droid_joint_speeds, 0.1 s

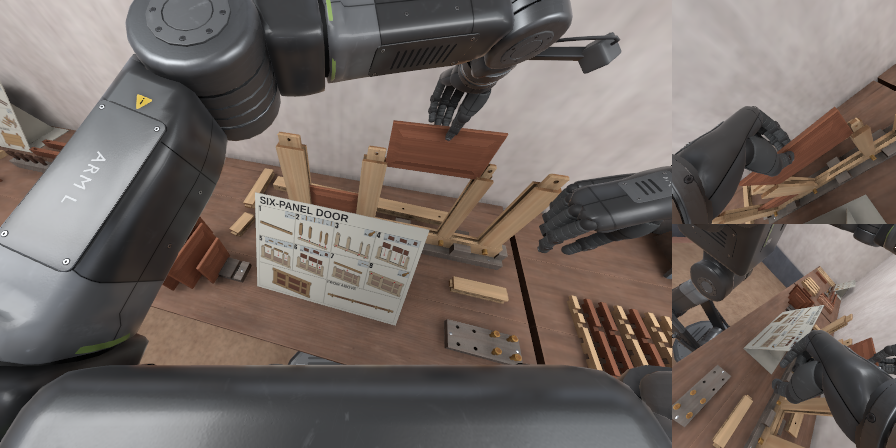R joints 63 105 -50 123 -43 82 115, 233 -349 367, 0 0 -100, 7 100 0, 11, tips 15 29 124, 15 65 125, 6 44 74, -10 40 66, -21 39 59. L joints 112 -17 -92 62 77 -76 64, 470 -231 417, 4 3 -100, -95 32 -3, 4, tips 15 -35 124, 20 -54 125, 4 -55 124, -12 -52 121, -27 -53 109. Torso joints 391. Base. Head 0 55. Camera 63 -2 674, 57 0 -82, 0 -100 0

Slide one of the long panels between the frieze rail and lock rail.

[0.00, -0.01, 0.00, -0.01, 0.00, 0.00, 0.00, 0.89, 0.000, 0.000, 0.000, 0.000, 0.000, 0.000, 0.000, 0.000, 0.000, 0.000, 0.000, 0.000, 0.000, 0.000, 0.000, -0.27, -0.04, -0.22, 0.13, -0.22, 0.12, 0.17, 1.00, 0.000, 0.000, 0.000, 0.000, 0.000, 0.000, 0.000, 0.000, 0.000, 0.000, 0.000, 0.000, 0.000, 0.000, 0.000, 0.000, 0.000, 0.000, 0.00, 0.00, 0.00]
